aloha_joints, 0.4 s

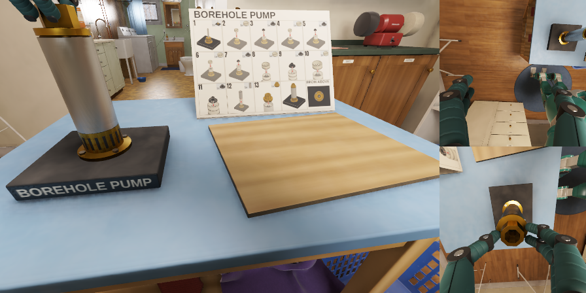R joints 126 12 -71 54 98 -97 -108, 498 151 235, 0 1 -100, -100 2 0, 41, tips 0 -29 146, 12 29 147, -12 28 146. L joints 34 138 1 68 -47 116 -96, 342 509 493, 0 0 -100, 0 -100 0, 126, tips 0 75 145, 12 -74 147, -12 -74 147. Torso joints 414. Base. Head -8 31. Camera 189 -12 207, 85 -11 -52, -13 -99 0
[0.588, 2.416, 0.009, 1.189, -0.828, 2.019, -1.678, 1.00, 0.000, 0.075, 0.145, 0.012, -0.074, 0.147, -0.012, -0.074, 0.147, 2.206, 0.203, -1.241, 0.946, 1.711, -1.695, -1.885, 0.32, 0.000, -0.029, 0.146, 0.012, 0.029, 0.147, -0.012, 0.028, 0.146, 0.414, 0.000, 0.000, 0.000, -0.133, 0.542]

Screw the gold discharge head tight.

[0.587, 2.414, 0.008, 1.192, -0.829, 2.017, -1.677, 1.00, 0.000, 0.075, 0.145, 0.012, -0.074, 0.147, -0.012, -0.074, 0.147, 2.196, 0.204, -1.229, 0.957, 1.697, -1.695, -2.538, 0.29, 0.000, -0.024, 0.146, 0.012, 0.024, 0.147, -0.012, 0.024, 0.146, 0.414, 0.000, 0.000, 0.000, -0.132, 0.542]
